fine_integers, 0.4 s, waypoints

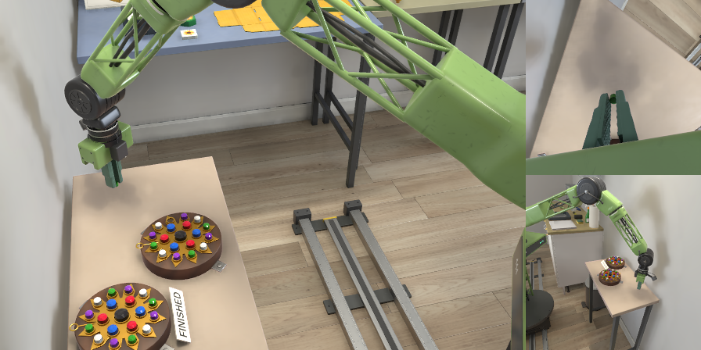R 1011 -114 37, 1 0 -100, -20 -98 0, 11. Camera 370 680 839, 27 -73 -63, -94 -34 0
101139,-11395,3727,31246,-3090,118,1083

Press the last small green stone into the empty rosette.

89597,-7372,6373,31129,-4642,19,29
